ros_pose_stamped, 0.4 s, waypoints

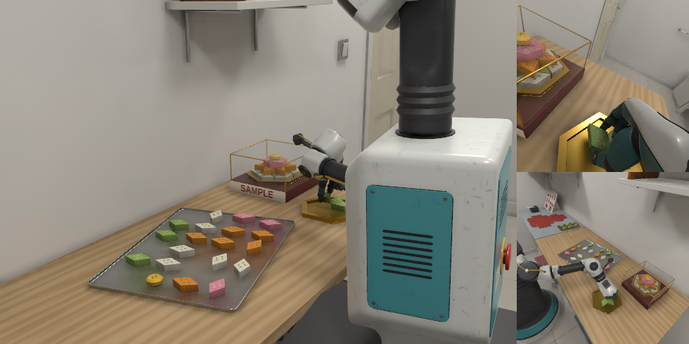R 424 -761 36, 25 -5 -97, -13 -99 2, 17, tips 15 23 124, 15 66 126, 7 44 67, -10 41 59, -22 41 54. Base. Camera -116 653 610, 45 -84 -32, -88 -47 -2
pose: {position: {x: 0.4238, y: -0.7612, z: 0.0364}, orientation: {x: 0.990, y: -0.061, z: 0.127, w: 0.016}}
gripper: {position: 0.0171}
thumb: {thumb_x: 0.0151, thumb_y: 0.0229, thumb_z: 0.1242}
index: {index_x: 0.0148, index_y: 0.0664, index_z: 0.1259}
middle: {middle_x: 0.0069, middle_y: 0.0436, middle_z: 0.0665}
ring: {ring_x: -0.0102, ring_y: 0.0408, ring_z: 0.0591}
little: {little_x: -0.0219, little_y: 0.0407, little_z: 0.0535}
base: {forward: 0.0000, left: 0.0000, turn_left: 0.000}

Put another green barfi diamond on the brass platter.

pose: {position: {x: 0.4224, y: -0.7613, z: 0.0211}, orientation: {x: 0.990, y: -0.062, z: 0.127, w: 0.019}}
gripper: {position: 0.0021}
thumb: {thumb_x: 0.0151, thumb_y: 0.0289, thumb_z: 0.1242}
index: {index_x: 0.0158, index_y: 0.0604, index_z: 0.1249}
middle: {middle_x: 0.0068, middle_y: 0.0437, middle_z: 0.0664}
ring: {ring_x: -0.0103, ring_y: 0.0418, ring_z: 0.0591}
little: {little_x: -0.0215, little_y: 0.0406, little_z: 0.0534}
base: {forward: 0.0000, left: 0.0001, turn_left: 0.000}
